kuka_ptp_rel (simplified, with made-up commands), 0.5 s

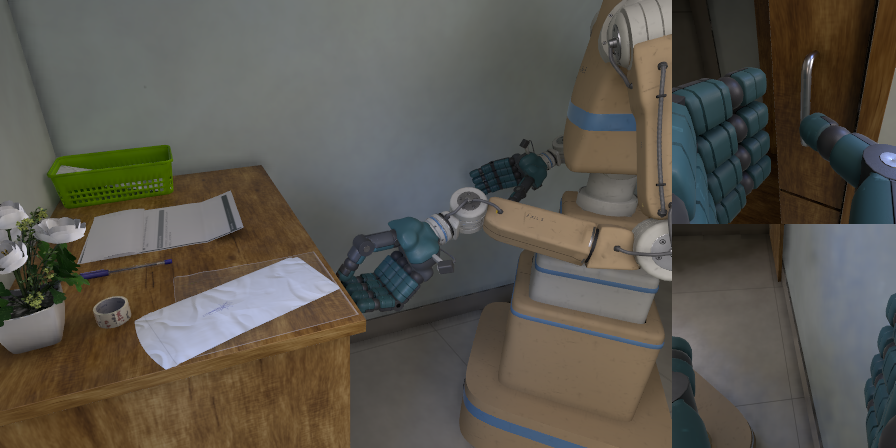R joints -43 26 117 93 -34 3, 277 -262 603, 71 50 -50, 60 -80 4, 156, tips 0 -96 181, 43 93 184, 14 93 184, -14 93 184, -43 93 184. L joints -14 18 116 -37 -56 -117, 451 511 675, 65 65 -41, 30 28 91, 26, tips 0 28 180, 43 -24 183, 14 -24 183, -14 -24 183, -43 -24 183. Torso joints 363. Camera 182 1156 1137, 39 -81 -44, -91 -42 -2

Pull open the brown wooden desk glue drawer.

R: PTP_REL {A1 0.16, A2 -0.09, A3 -0.15, A4 -0.12, A5 -0.07, A6 0.06}
L: PTP_REL {A1 1.29, A2 2.69, A3 -0.82, A4 2.08, A5 -1.04, A6 0.70}
L: GRIP(26.1)
